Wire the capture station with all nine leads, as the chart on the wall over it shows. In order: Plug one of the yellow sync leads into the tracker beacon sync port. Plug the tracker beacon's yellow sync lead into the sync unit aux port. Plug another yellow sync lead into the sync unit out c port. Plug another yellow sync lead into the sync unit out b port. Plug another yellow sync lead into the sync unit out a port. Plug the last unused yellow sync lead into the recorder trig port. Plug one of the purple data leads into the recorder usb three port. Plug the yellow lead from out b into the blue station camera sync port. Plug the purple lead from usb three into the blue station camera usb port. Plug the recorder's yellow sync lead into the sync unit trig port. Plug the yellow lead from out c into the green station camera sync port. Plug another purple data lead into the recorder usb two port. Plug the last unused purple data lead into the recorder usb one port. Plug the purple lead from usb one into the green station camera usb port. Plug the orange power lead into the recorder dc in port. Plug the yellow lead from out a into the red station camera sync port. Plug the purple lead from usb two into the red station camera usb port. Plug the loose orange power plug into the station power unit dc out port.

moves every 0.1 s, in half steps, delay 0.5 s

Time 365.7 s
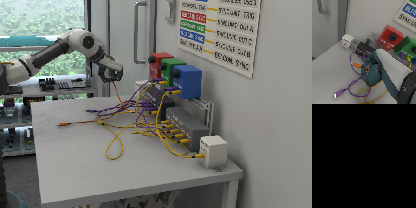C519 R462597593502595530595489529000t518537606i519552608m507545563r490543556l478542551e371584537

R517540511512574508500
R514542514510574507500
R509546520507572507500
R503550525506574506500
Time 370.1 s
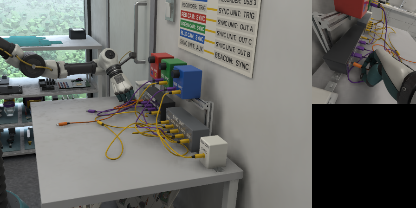C519 R481623611539592508527497404000t517537606i519552608m507545563r490543556l478542551e379583605

R509486503t504521487i505480484r500500501
R514480502t505525482i506477479
R518482504
R520486508t505525482
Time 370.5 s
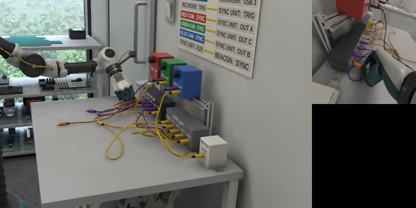C519 R480622612539592508527496404000t517538606i519552609m507545563r490543556l478542551e379583606

R522494512i506476479r499500499
R524494515
R526494519
R529492519
R532492522
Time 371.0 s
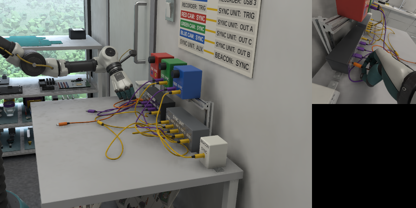C519 R481620611539592508527496404000t516538605i519552608m507545563r490543556l478542551e380581606

R506504503500500500500
R506504503
Rt504522485i505478481
Rt504520487i505479483
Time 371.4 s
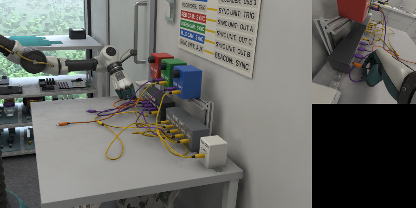C519 R481620612539592507526496404000t515539604i519553609m507545563r489543556l478542551e381579607

R490496502499500501500t503518489i504481485r500500501
Rt503515491i504483488m500499501l501500501
Rt503513493i503486490m500499502r500500502l501499502
Rt502510495i502488492m500499502r500499502
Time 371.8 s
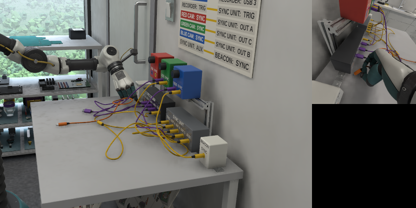C519 R482621613539592507526496404000t517541604i519551607m507545563r489543556l478542551e381579607

Rt502507497i502491494m500499503r500499502l500499502
Rt502504499i501494496m500500503r500499502l500499502
Rt502505498i501493495m500500503r500499502l501499502
Rm500500503r500500502l501500502
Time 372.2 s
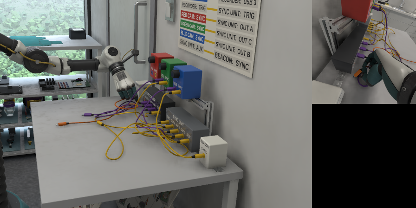C519 R482621613539592507526496404000t517540605i519551608m507545564r490543557l478542551e381579608

Rt502507497i502491494
Rr500500501
Rt503508496i502490493
Ri502491493
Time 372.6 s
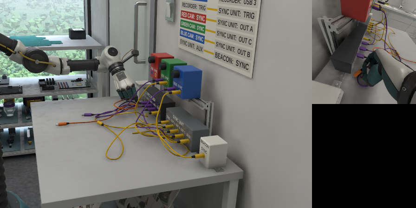C519 R482621613538592507526496404000t516539605i519551609m507544567r490541559l478540554e381579608

Rt502504498i501496496m500500501r500499501l500500501
Rt501497500i499505498m500500504r500499503l501499503
Rt501494501i498509499m500500505r500499504l501498503
Rt502493502i499509500m500500502r500500502l500499503
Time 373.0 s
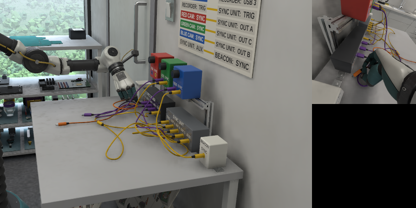C519 R482621613538592507526496404000t516539605i519551609m507544569r490541561l479540555e381579608

Ri499506501m499500502r500500502
Ri500502500
Rm500500501
R497494500
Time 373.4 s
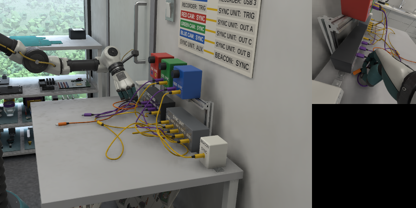C519 R482621613538592507526496404000t517538605i519554607m507544572r490540563l479539557e381579608

R493492499
R489490497
R483488495t500501499
R481486493
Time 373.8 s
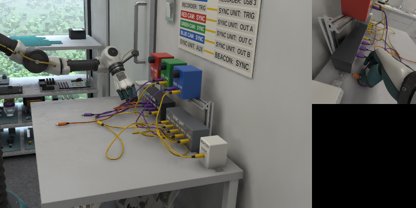C519 R482621613538592507526496404005t518532607i518561608m506544574r490540566l478539560e381579608

R481484493
R481484493
R483484495
R484488496
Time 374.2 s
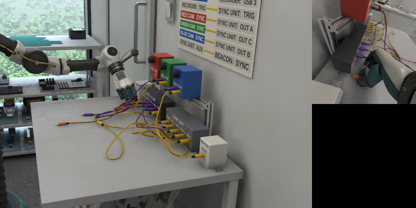C519 R482620613538592507526496404005t518532607i518561608m506544574r490540566l478539560e380580607

hold
hold
hold
R497484509500500506500t500498500i500501500
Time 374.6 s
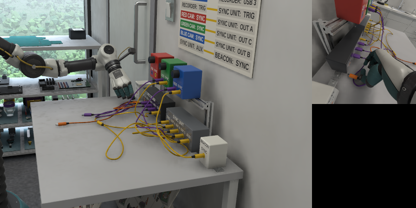C519 R478618611538592507526496404004t518533606i518561608m506544574r490540566l478539560e377585605

R496472518499500513500
R496470530496494521500
R497480535495488528500
R495496531496486527500
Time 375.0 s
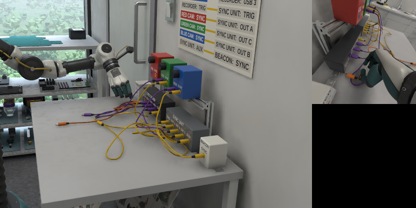C519 R477617611538592507526496404004t518533606i518561608m506544574r490540566l478539560e377585605

R495504523496488518500
R493508510
R496500504500498503500
R497496500
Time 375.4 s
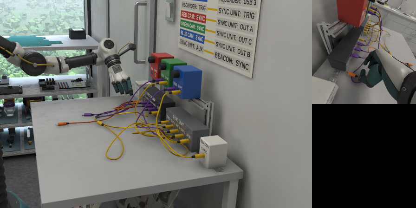C519 R476614615528596506529497404006t518531606i518562608m506544574r490540566l478539560e381578610

hold
hold
hold
hold
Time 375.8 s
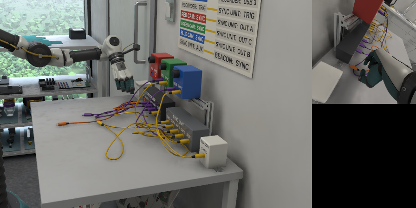C519 R476615619517598505535499406006t518531606i518562608m506544574r490540566l478539560e383574612

hold
R497496497
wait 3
R496508502
R496522502500498500500
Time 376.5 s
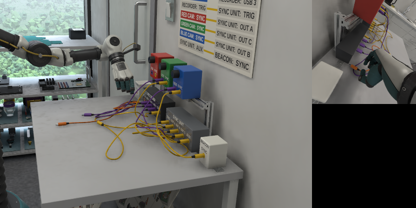C519 R476615619517598506535500406006t518531606i518562608m506544574r490540566l478539560e383573612

R496532502
R497530500500498497500
R497526500
R497522500
R497516500
